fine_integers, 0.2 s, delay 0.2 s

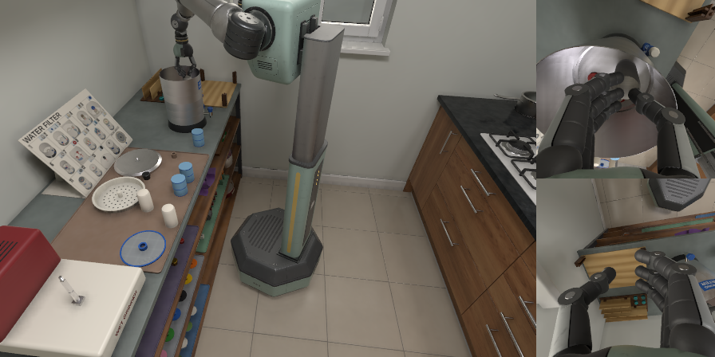R 437 -403 1222, 0 -1 -100, -28 96 -1, 25, tips 0 -23 145, 23 21 147, 0 21 146, -23 20 146. L 598 -90 1106, 1 1 -100, -83 -56 -1, 5, tips 0 13 145, 23 -11 147, 0 -10 146, -23 -12 147. Base. Camera -417 1084 1723, 31 -69 -66, -90 -44 3
43704,-40261,122208,-4419,31069,-151,2533,0,-2252,14488,2303,2085,14671,0,2051,14646,-2303,2045,14629,59751,-8973,110555,-27661,14659,-10,486,0,1289,14497,2303,-1130,14684,0,-967,14592,-2303,-1187,14688,0,0,0

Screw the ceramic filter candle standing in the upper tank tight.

43785,-40346,122150,-4421,31071,-144,2527,0,-2227,14499,2303,2059,14658,0,2058,14632,-2303,2077,14639,59777,-9108,111144,-27617,14764,9,1330,0,1263,14494,2303,-1118,14688,0,-1882,14998,-2303,-1087,14688,-2,0,-3
